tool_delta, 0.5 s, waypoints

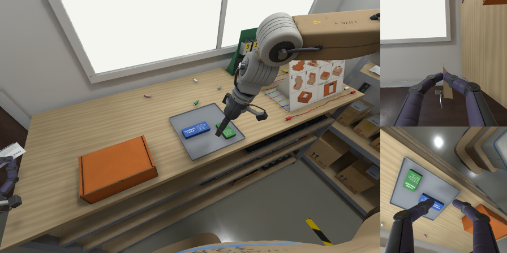R 112 423 374, -18 98 11, -54 0 -84, 36, tips 0 -27 146, 0 26 146. L -529 431 246, -15 0 99, 0 100 0, 0, tips 0 6 145, 0 -6 146. Base. Head -17 48. Camera 1414, 0 75 67, 100 0 0

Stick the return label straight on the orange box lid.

R500500500500500500501t500500500i500500500 L500500500500500500500t500489494i500518491 B478592558 E500500
